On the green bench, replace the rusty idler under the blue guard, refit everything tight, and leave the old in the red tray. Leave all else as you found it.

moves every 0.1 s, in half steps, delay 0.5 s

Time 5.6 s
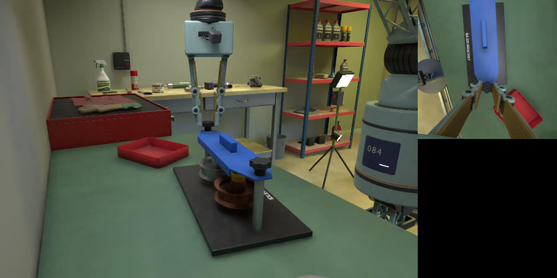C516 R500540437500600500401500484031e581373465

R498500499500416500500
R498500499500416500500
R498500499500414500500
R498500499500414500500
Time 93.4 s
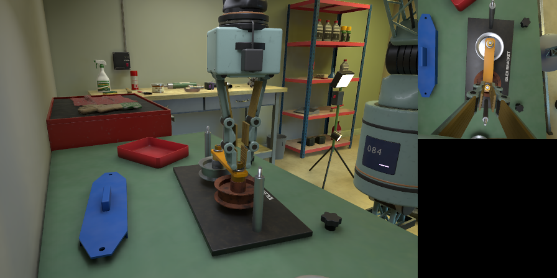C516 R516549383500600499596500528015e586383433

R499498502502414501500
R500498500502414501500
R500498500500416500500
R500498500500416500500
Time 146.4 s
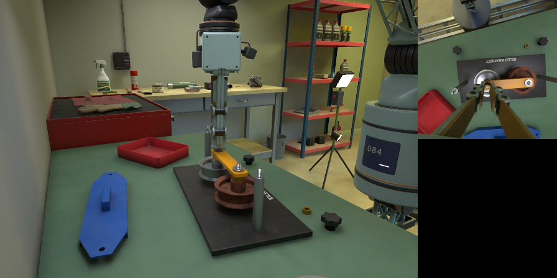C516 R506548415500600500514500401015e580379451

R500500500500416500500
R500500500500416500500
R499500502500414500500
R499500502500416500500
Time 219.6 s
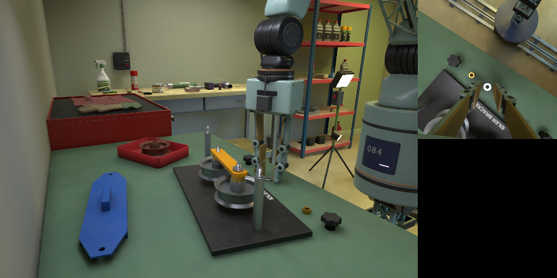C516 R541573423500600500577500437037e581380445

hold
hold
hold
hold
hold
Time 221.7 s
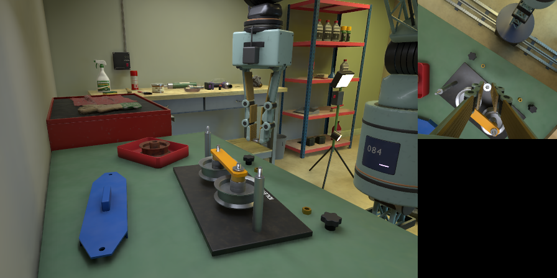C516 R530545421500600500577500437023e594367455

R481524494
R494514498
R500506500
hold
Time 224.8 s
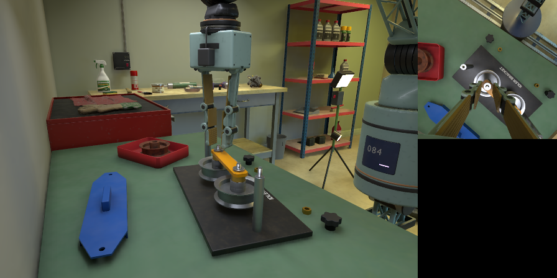C516 R507546415500600500579500439033e581378451

R570538557501442498500
R562556549503444497500
R549572538503444497500
R535582525503442497500
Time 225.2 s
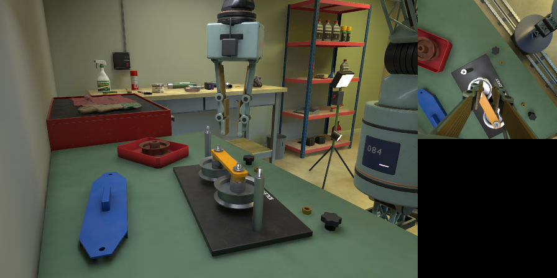C516 R516542422499600499594501465028e588370457

R521580517501442498500
R510564508501448498500
R505544504501462498500
R502522501502476501500
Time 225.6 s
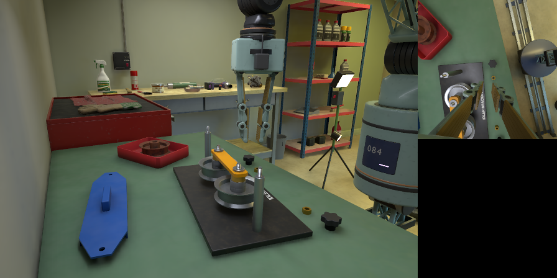C516 R530550433499600499600501507028e591367461

hold
hold
hold
hold
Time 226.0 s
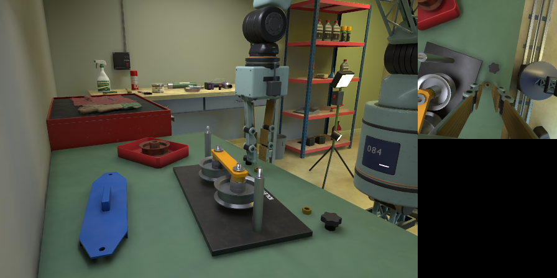C516 R536566437500600500589500546028e582375458

R500510500
R500520500500502500500
R500526500
R500522500500502500472
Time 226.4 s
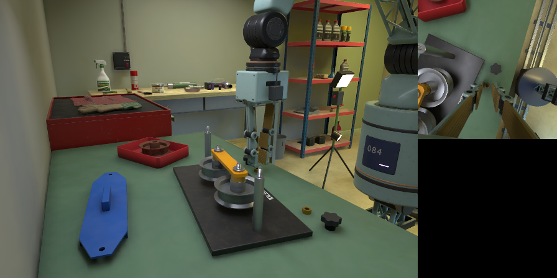C516 R536569437500600500583500555028e580376457

R500514500
hold
hold
hold
hold
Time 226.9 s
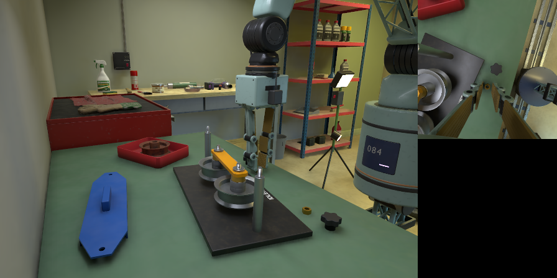C516 R536572437500600500584500554028e578379456

hold
hold
R500498500
R500492500
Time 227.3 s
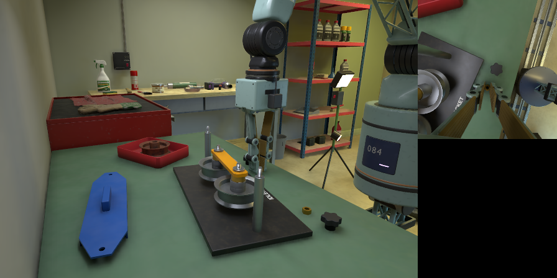C516 R536574437500600500584500554015e577380455

R500482500500498500500
R498460499500490500500
R497438497500482500500
R490418492501472498500
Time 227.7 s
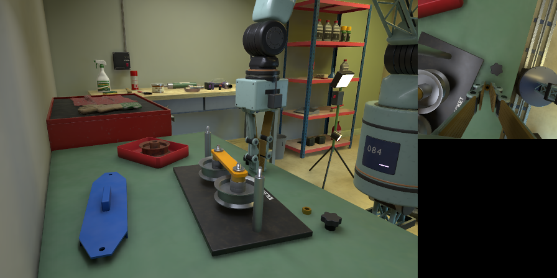C516 R536574437500600500584500554015e577380455

R480410485501462498500
R467412476501458498500
R456418465501458498500
R443436455501460498500
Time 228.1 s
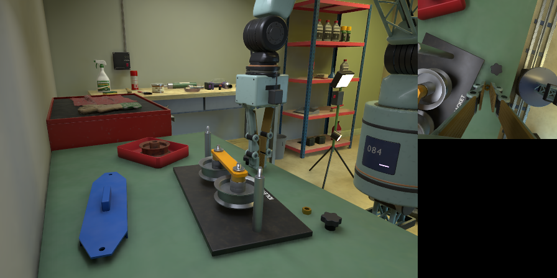C516 R536570437499600500583500556015e580377456

R431452446500460500500
R423472440498458499500
R421486440497458501500
R429504445497458501500
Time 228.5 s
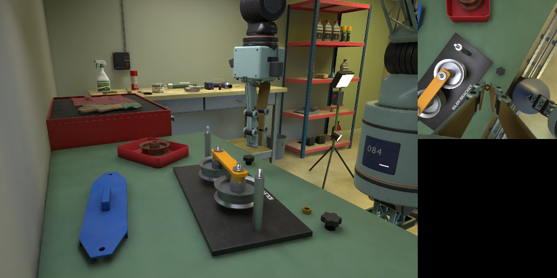C516 R532552434499600500566500575015e590368460

R445516456497460503500
R466526473498468504500
R486526488498476504500
R497516497
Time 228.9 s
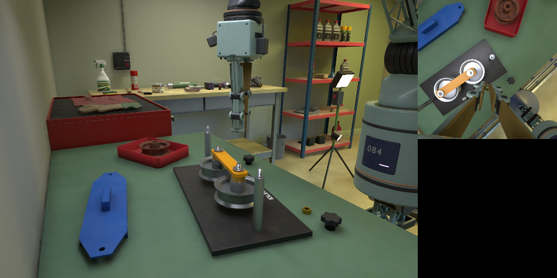C516 R519540424501600501541499591015e590369457

R501506498
hold
hold
R498504499
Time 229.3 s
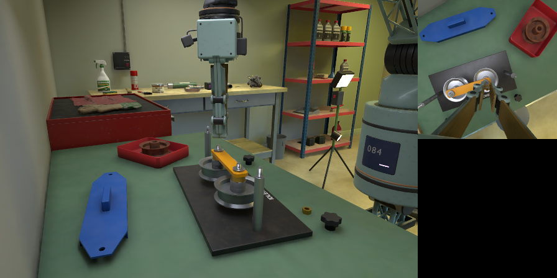C516 R507542415502600501515499599015e582377452

R498508499
R499512497
R501514498
R500514500
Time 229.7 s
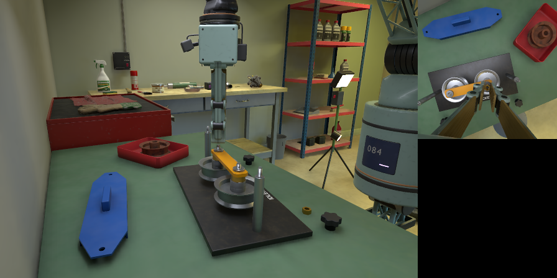C516 R507545415500600500509500600015e582377452

R500512500499504502500
R500512500498532499500
R500512500498564499500
R502512501500582500500
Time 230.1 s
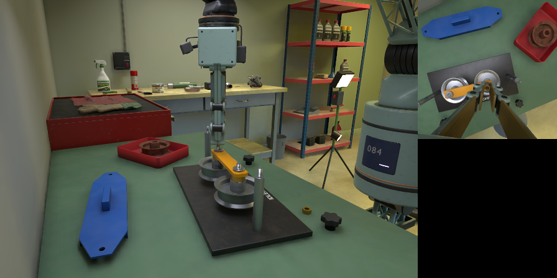C516 R506546414500600500510500600015e581378451

R502512501500586500500
R504512502500584500500
R502512501501584498500
R503512499501584498500
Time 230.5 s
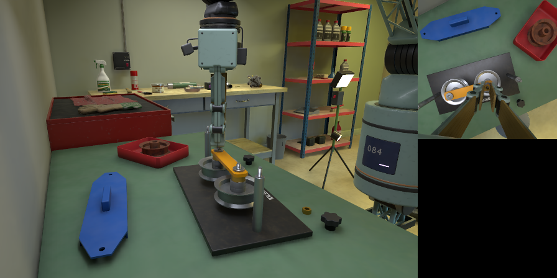C516 R506547414499600500518500598015e581378451

R503512499500586500500
R502512501500586500500
R502514501498584499500
R500514500498584499500
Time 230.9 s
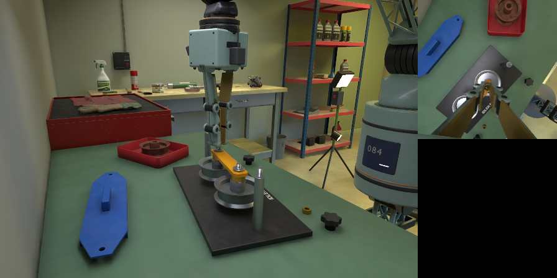C516 R506547414499600500565500576015e581378451

R503514499500584500500
R503514499500586500500
R503514499500586500500
R502514501500584500500
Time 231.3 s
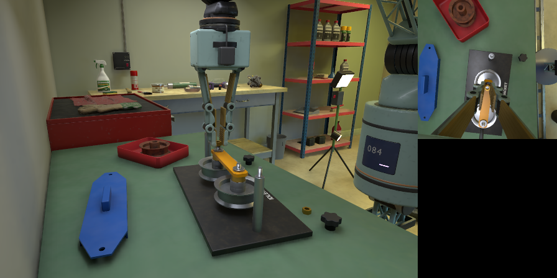C516 R506547414499600500598500518015e581378451

R502514501500584500500
R502514501498584499500
R503514499498586499500
R501514498500586500500
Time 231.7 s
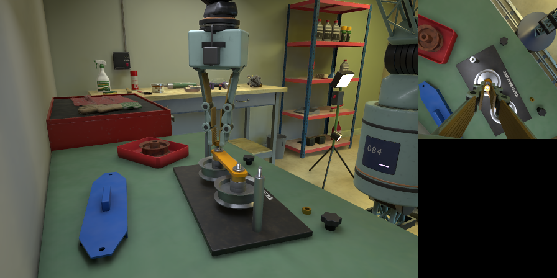C516 R506547414500600500591500459015e581378451

R501514498501584498500
R502514501500584500500
R502514501498584499500
R503514499500586500500
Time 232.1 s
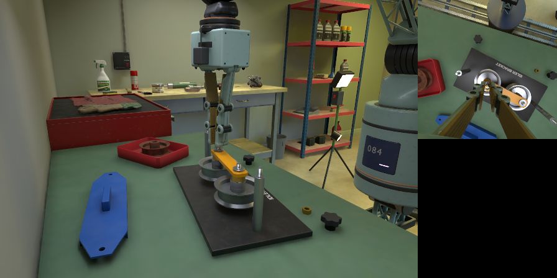C516 R506547415499600500552500414015e581378451

R501514498500584500500
R501514498500584500500
R501514498500584500500
R501514498498586499500
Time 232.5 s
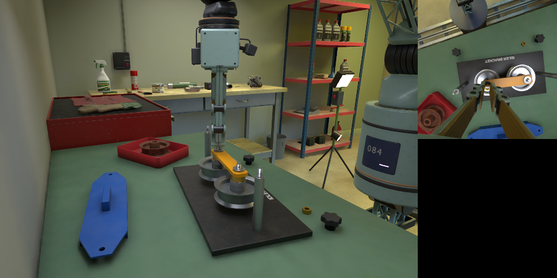C516 R506547415500600500493500400015e581378451

R503514499500586500500
R503514499500584500500
R503514499500584500500
R500512500498584499500
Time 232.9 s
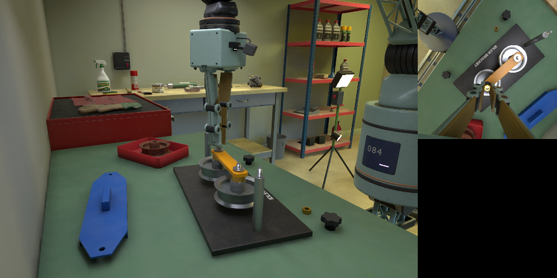C516 R506547415499600500437500422015e581378451

R499502497497584501500
R498500499499584502500
R499500497500584500500
R501500498500584500500
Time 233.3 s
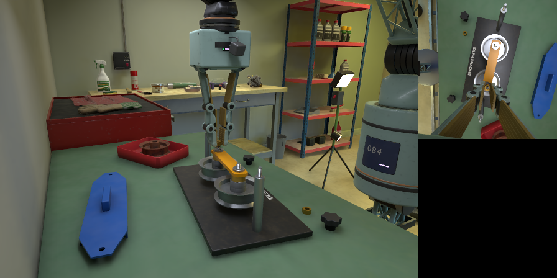C516 R506547415500600500406500465015e581378451

R501500498500584500500
R501500498499562502500
R500500500500530500500
hold
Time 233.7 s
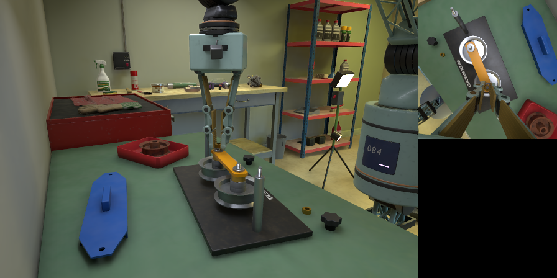C516 R506548415500600500403500525015e580379451

R501500498500500500500
R501500498
R501500498500500500511
hold
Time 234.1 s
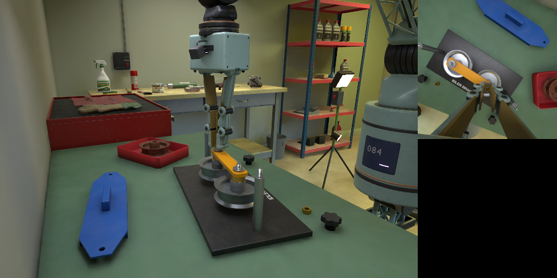C516 R506548415500600500434500575015e580379451

hold
hold
hold
R499500502500478500500
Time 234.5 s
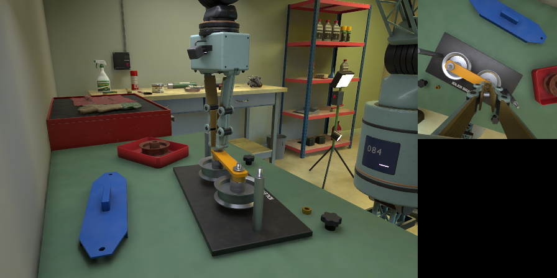C516 R506548415500600500440500580015e580379451

R500500500500444500500
R500500500500422500500
R500500500500416500500
R500500500500416500500
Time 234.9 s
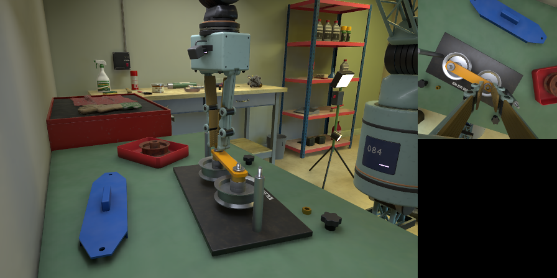C516 R507548414500600500440500580026e580379451

R500500500500414500500
R500500500500414500500
R500500500500414500500
R500500500500416500500
